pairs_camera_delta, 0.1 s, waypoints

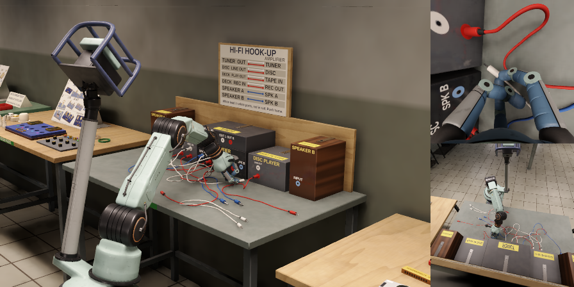R 93 161 2394, 56 75 36, -78 62 -8, 13, tips 0 28 100, 5 -1 139, -11 -1 141. Base. Camera 745, 0 -97 -24

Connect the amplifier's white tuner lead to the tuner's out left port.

position x=+0 y=-14 z=-3 rotation rx=+0.5 ry=+0.2 rz=-0.1 grip=-2 thumb thumb_x=+0 thumb_y=+0 thumb_z=+0 index index_x=-14 index_y=-2 index_z=-10 middle middle_x=+11 middle_y=+2 middle_z=-4 | base forward=+0 left=+0 turn_left=+0.0
